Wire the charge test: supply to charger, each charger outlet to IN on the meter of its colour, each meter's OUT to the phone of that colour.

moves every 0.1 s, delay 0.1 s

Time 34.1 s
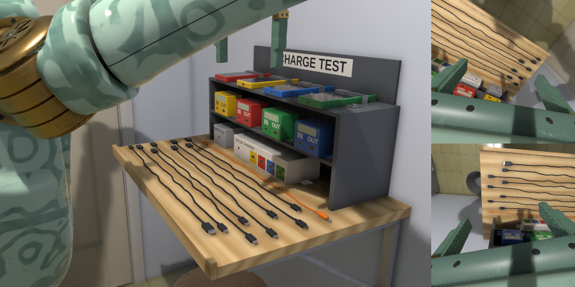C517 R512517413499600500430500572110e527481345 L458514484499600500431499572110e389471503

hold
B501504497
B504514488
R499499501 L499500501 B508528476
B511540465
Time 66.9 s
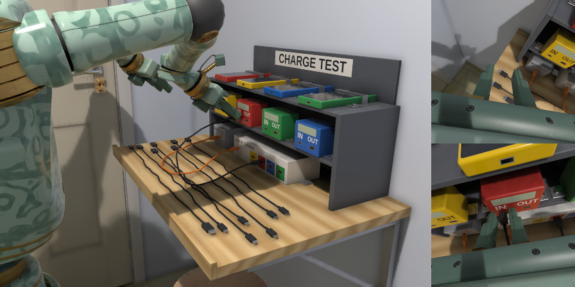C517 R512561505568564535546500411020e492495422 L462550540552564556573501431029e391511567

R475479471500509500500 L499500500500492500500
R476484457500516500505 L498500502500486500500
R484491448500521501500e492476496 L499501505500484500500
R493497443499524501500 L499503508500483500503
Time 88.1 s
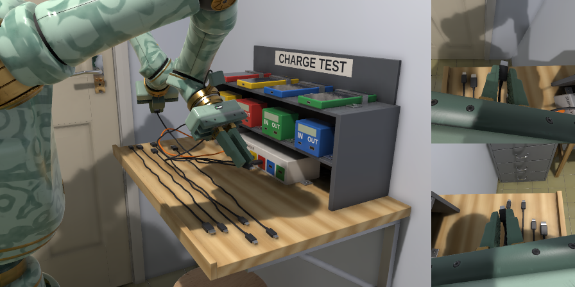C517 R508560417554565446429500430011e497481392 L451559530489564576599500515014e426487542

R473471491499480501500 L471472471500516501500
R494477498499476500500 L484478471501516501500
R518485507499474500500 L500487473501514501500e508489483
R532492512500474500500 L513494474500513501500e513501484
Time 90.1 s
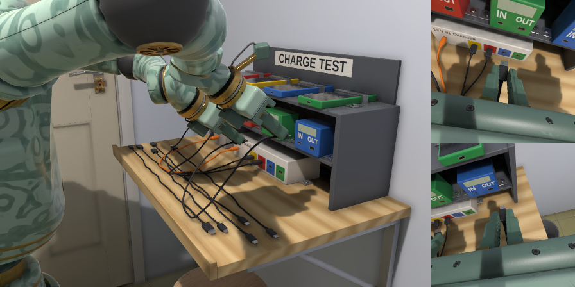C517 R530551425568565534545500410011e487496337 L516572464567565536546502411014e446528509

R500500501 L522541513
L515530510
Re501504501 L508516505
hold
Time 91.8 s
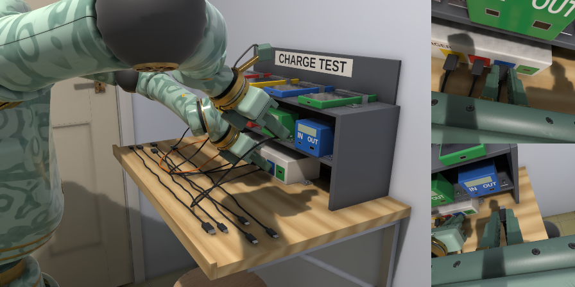C517 R530551425568565534545500410011e487498336 L529585471567566534544501410014e446533506

L504499503
L501500502501500497510
L500499501501500498509
hold
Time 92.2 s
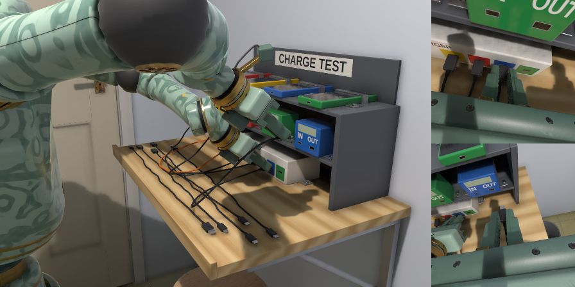C517 R531551425568565534545500410011e487498336 L530586472568565534544501410024e446533506

hold
L498498499
L490491495
R499500503e502502501 L480481492
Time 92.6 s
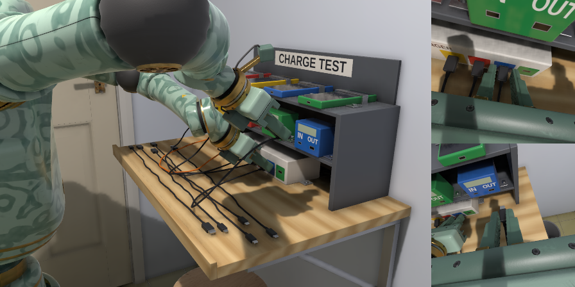C517 R531551425568565534545500410011e487498336 L529585471568565534544501410023e446533507

R496501514e510501513 L471471493500498500500
R494502523e515497523 L466464497500496500500
R495502519 L465461505500495500500e499483517
R498501510 L466461510500494500503e499479517
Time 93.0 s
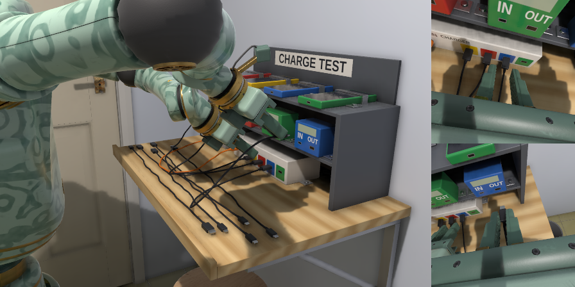C517 R529552431568565534545500410011e492498344 L516572469567564536547501412023e445527514

R498502510 L466461512500493500500
R500505516 L465463513500491500500
R507512523 L463468518500486501500
R514519525e514503529 L462475521501483501503e499448503
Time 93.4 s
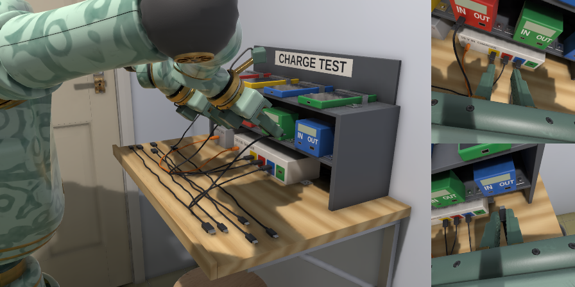C517 R530554437568565534544500410011e496498352 L501556475563564543557500418026e444516520

R516519519e510501525 L471485518501484501500e498447497
R514515511e506498517 L482494513501488501500e497459495
R508508504e502499508 L491498506500493501500
R503502501e500500502 L496499502
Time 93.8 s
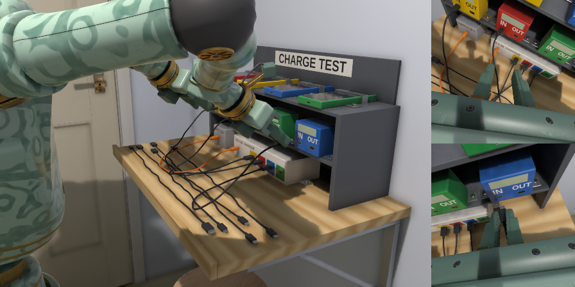C517 R536562444568565534544500410011e499498360 L491550482553564555572501430029e443499519

Re500498500 L498499500500499500500
L499500500
hold
hold
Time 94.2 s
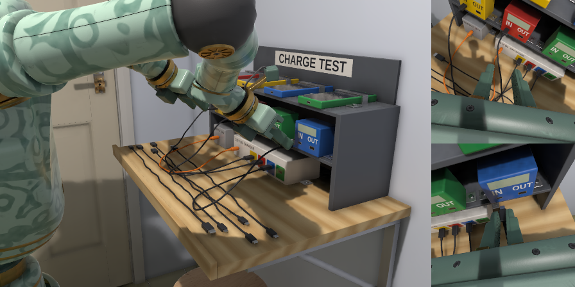C517 R537562445568565534544500410011e499497360 L490550482552564556573501431029e443498519

hold
R499500499
R499500499 L500500499
L499500499
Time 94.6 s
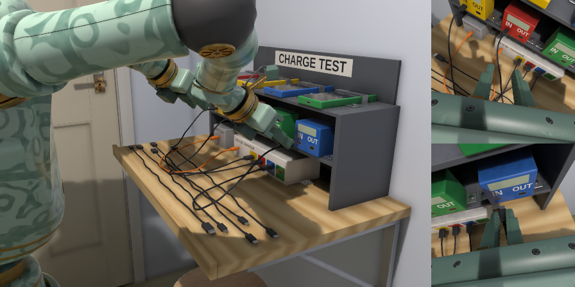C517 R536562444568565534544500410011e499497360 L490550482552564556573501431029e443498519

hold
hold
hold
R503499503500499500500
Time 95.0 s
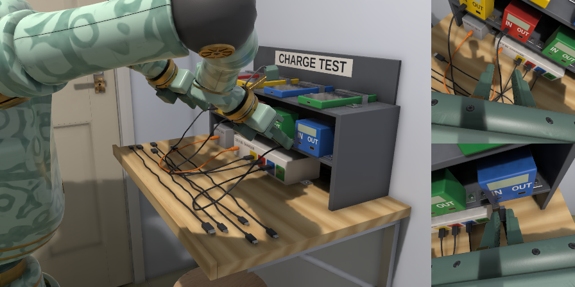C517 R536562444568565534544500410011e499497360 L490550482552564556573501431029e443498519

R506498506500498499500
R507498506
R507499505
R507499504501500500500
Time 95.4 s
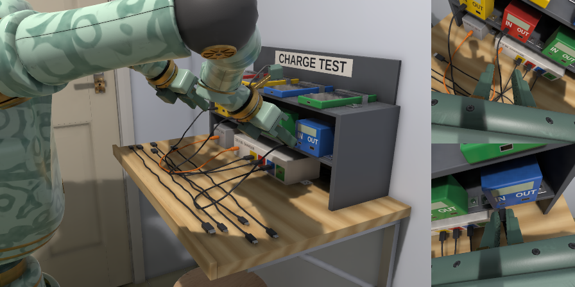C517 R539562447568564535546500411011e500498361 L490550482552564556573501431029e443498519

R507499503
R509499504e501498505
R511499505
R510499505
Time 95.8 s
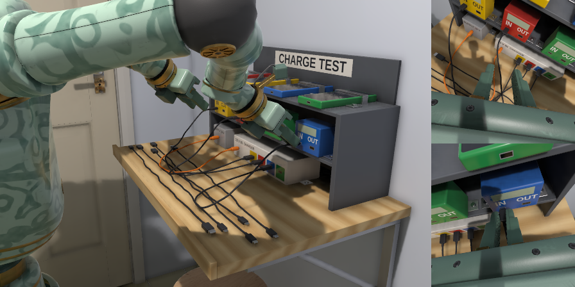C517 R541562447567565535546500411011e500497363 L490550481552564556573501431029e443498519

hold
hold
hold
R504499503
R502499501501500498510
